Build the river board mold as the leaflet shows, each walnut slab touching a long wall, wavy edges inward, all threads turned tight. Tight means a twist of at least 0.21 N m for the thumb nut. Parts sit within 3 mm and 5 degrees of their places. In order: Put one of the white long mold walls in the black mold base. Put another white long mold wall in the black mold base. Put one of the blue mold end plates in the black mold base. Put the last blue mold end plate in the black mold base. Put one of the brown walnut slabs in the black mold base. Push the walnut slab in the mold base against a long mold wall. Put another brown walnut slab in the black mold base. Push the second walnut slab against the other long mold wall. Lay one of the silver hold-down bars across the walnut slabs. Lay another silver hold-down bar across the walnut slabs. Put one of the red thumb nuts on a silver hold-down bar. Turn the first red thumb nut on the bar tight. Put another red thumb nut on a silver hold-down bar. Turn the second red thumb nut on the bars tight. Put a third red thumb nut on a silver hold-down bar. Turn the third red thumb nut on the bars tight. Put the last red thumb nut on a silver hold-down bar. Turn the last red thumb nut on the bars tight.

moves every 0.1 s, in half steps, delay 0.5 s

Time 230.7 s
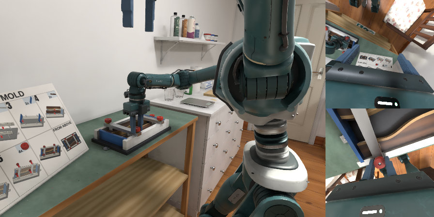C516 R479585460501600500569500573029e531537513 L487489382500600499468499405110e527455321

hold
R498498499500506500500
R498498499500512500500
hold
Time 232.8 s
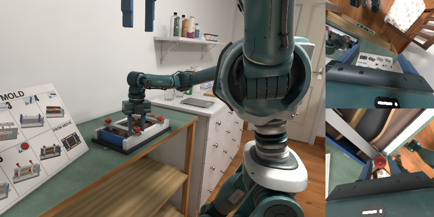C516 R478584460500600500592500540043e531538512 L487489382500600499468499405110e527455321

R502500499
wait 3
R499484502
R500466508500496500500
R503456537500480500500
R509454567500462500500
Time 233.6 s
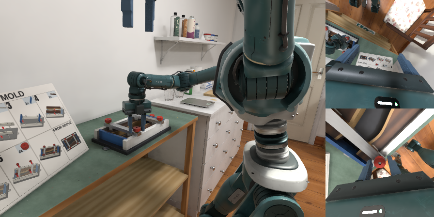C516 R479584460501600500592499540043e531539512 L487489382500600499468499405110e527455321

R513458594500446500500
R514466611500436500500
R514474617500432500500
R514480617501430498500
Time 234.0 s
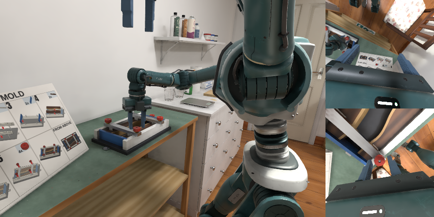C516 R479580461501600500590500543043e531537513 L487489382500600499468499405110e527455321

R514490617501430498500
R515500620500430500500
R515514620500430500500
R514526617500430500500
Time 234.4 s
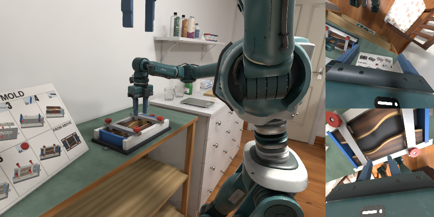C516 R481571483500600500565500576043e538530525 L487489382500600499468499405110e527455321

R515538614502432501500
R514546611502434501500
R513550609500436500500
R514552605500438500500
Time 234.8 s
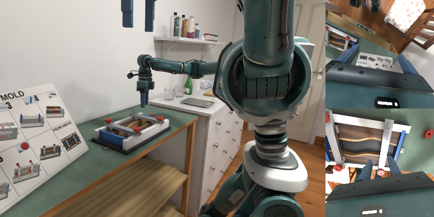C516 R485570513501600500511500599043e554525539 L487489382500600499468499405110e527455321

R514558592500446500500
R509562572501456502500
R504554541501474502500
R502540515502490501500
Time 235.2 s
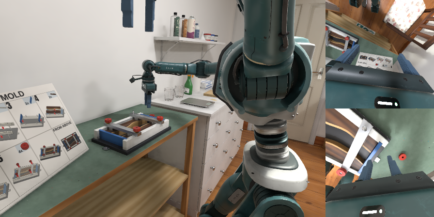C516 R488580538501600500462501592043e562526543 L487489382500600499468499405110e527455321

R499522502
R498508499500498500500
hold
hold
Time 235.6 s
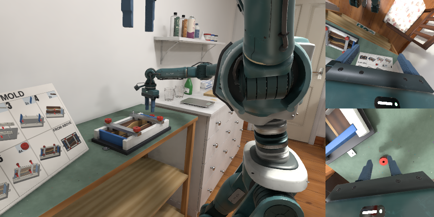C516 R490592553500600500435500576043e563529543 L487489382500600499468499405110e527455321

hold
hold
R508500507500502500500
R516504515
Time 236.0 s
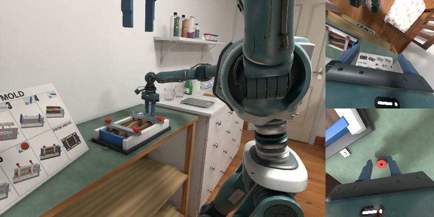C516 R490595554500600500433500574043e563530542 L487489382500600499468499405110e527455321

R519516519500502500500
R516526515500504500500
R510530507
R504526501
R500514500
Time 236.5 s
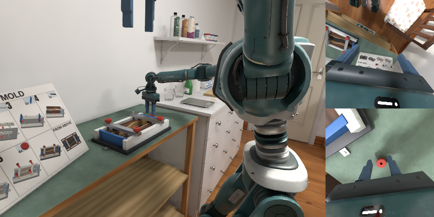C516 R491595555500600500434500575043e563530543 L487489382500600499468499405110e527455321

hold
hold
R500500500500500500460
R500500500500500500460
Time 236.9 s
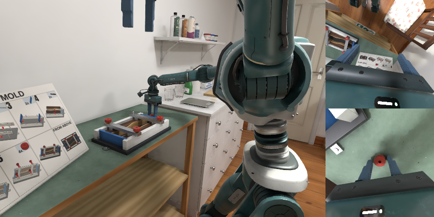C516 R494600557500600500435500576043e566532543 L487489382500600499468499405110e527455321

R500500500500500500460
hold
hold
hold
R500484500500498500500
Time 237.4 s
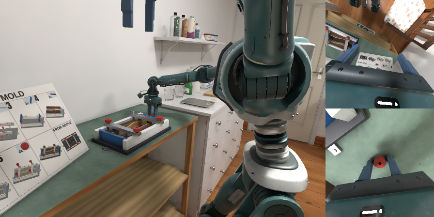C516 R494602557500600500435500576040e565532543 L487489382500600499468499405110e527455321

R497464497500494500500
R488444484500474500500
R478432470500448500500
R471430458500426500500
R465434450501414498500
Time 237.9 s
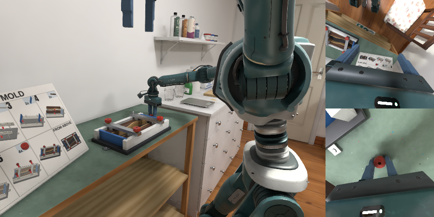C516 R494602557500600500435500576031e565532543 L487489382500600499468499405110e527455321

R463442449501410498500
R462452446498408499500
R462462446498408499500
R462470446500408500500
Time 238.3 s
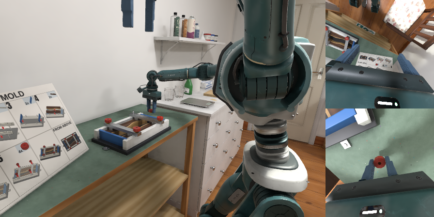C516 R491588553500600500416500555031e564527543 L487489382500600499468499405110e527455321

R464480447500408500500
R464486447500408500500
R463490449500408500500
R465492451500412500500
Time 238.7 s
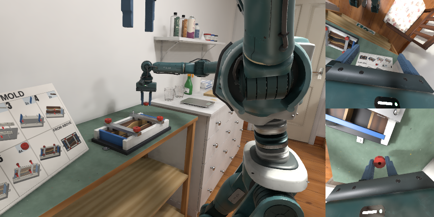C516 R484578543500600500400500497031e558524541 L487489382500600499468499405110e526455321

R472496460500428500500
R480498471500450500500
R490500486500474500500
hold
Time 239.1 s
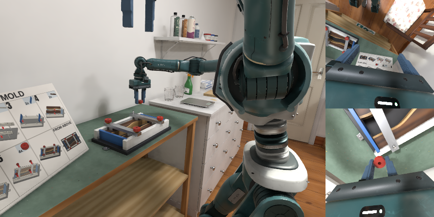C516 R475573531500600500426500433031e549522537 L487489382500600499468499405110e527455321

hold
hold
hold
hold
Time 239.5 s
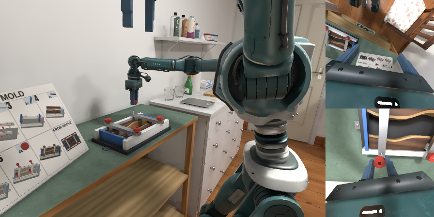C516 R469571522501600500471500404031e543521532 L487489382500600499468499405110e527455321

hold
R501514498
R499528498499500502500
R497534497
R498534499
R501530498
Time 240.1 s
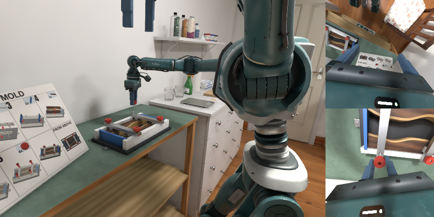C516 R469571521501600500475500403031e542520532 L487489382500600499468499405110e527455321

R498520499499500502500
R500510500
hold
hold
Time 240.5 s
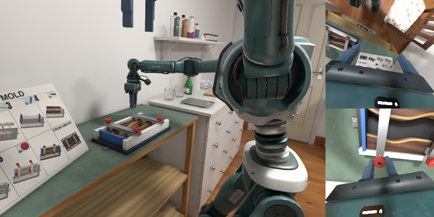C516 R469576521500600500475500403031e543523531 L487489382500600499468499405110e527455321

R501500498
hold
hold
R501506498
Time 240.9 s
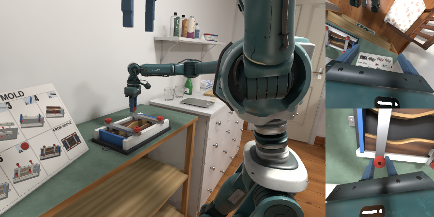C516 R468581521499600500475500403031e543525531 L487489382500600499468499405110e527455321

R501514498
R502514499
R501508498500506500500
R502506499498546499500
R502506499498588499500
R501506498498608499500
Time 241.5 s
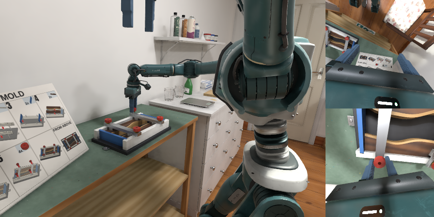C516 R468582521499600500475500403031e543525531 L487489382500600499468499405110e527455321

R501506496498612499500
R501506496498612499500
R501506496498610501500
R499506496498610501500
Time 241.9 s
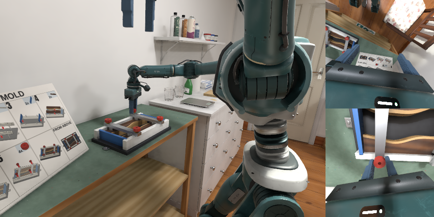C516 R468583521499600500453500412031e543526531 L487489382500600499468499405110e527455321

R499506496498612501500
R499506496498612501500
R499506496498612501500
R497506497498612501500
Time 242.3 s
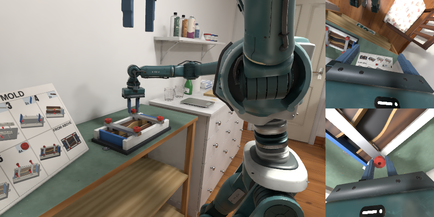C516 R469583521500600501403500476031e543527530 L487489382500600499468499405110e526455321

R497506497498612501500
R497506497499612502500
R497506497499610502500
R496504499499610502500
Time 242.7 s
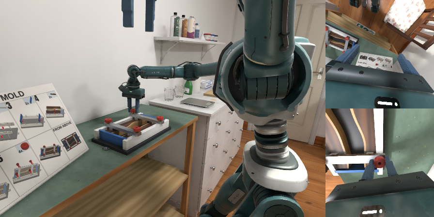C516 R469583521501600501418500557031e543529530 L487489382500600499468499405110e527455321

R496504499499612502500
R496504499499612502500
R496504499499612502500
R498504499499612502500
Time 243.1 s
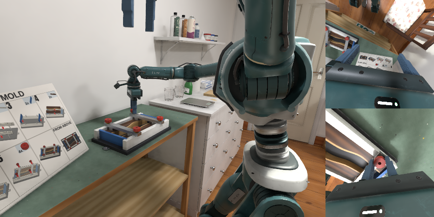C516 R469583521501600500477500597031e543530530 L487489382500600499468499405110e527455321

R498504499499612502500
R498504499499612502500
R498504499499612502500
R498504499499612502500e502518494
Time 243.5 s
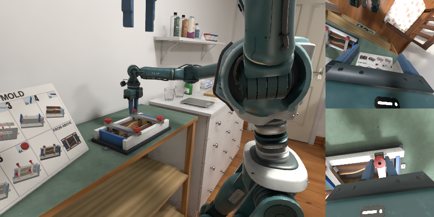C516 R469583521501600500557500582031e543531529 L487489382500600499468499405110e527455321

R500504500499612502500
R500504500499612502500
R500504500498604501500
R500504500499564502500
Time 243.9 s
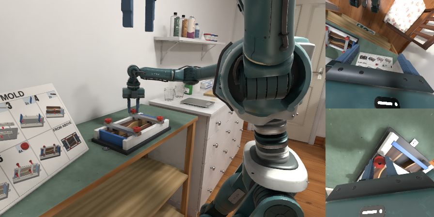C516 R469583521500600500600500501031e543534528 L487489382500600499468499405110e527455321

R500504500500524500500
hold
hold
R500500500
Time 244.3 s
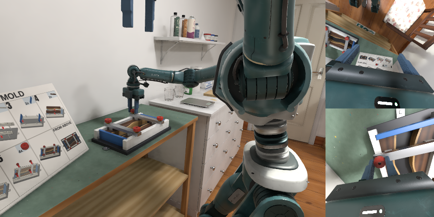C516 R469583521500600500568500427031e543537527 L487489382500600499468499405110e527455321

hold
hold
hold
R500502500500496500511
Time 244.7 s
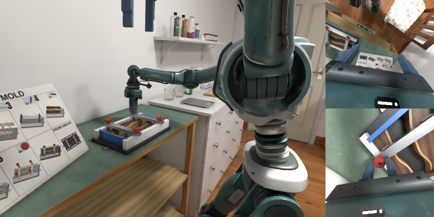C516 R468583521500600500552500415031e543537527 L487489382500600499468499405110e527455321

R501502498500486500500
R500502500500452500500
R499500502502416501500
R499498502502396501500
R500498500500390500500
R500498500501388498500
R500500500502388501500
